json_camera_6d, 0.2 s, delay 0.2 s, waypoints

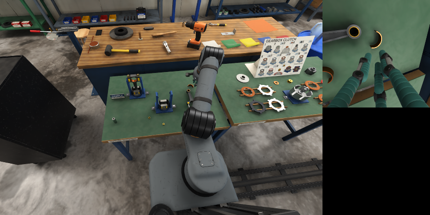R 284 -199 1081, 6 23 97, -69 -69 21, 24. Camera 860, 0 -55 -83
{"arm": {"position": [0.284, -0.199, 1.081], "rotation": [-0.720, 0.685, -0.113, -0.691, -0.692, 0.209], "gripper": 0.024}}

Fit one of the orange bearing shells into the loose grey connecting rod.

{"arm": {"position": [0.254, -0.205, 1.108], "rotation": [-0.717, 0.688, -0.115, -0.695, -0.690, 0.203], "gripper": 0.023}}
